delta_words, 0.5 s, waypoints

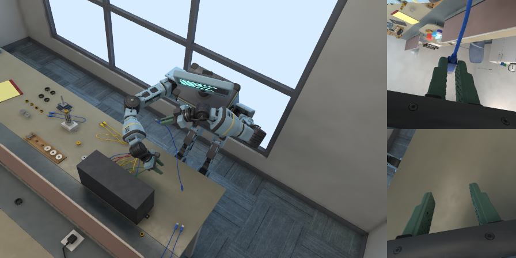R -17 1423 1000, 65 76 -1, -2 1 -100, 50. L -22 1009 983, -85 52 8, -10 -1 -99, 13. Base. Camera 1568, 9 72 68, 99 -12 0

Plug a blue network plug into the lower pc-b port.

R right 7 down 2 near 1 cw 2 tipright 3 L left 3 up 1 away 15 tipaway 1 ccw 2 tipleft 1 close 13
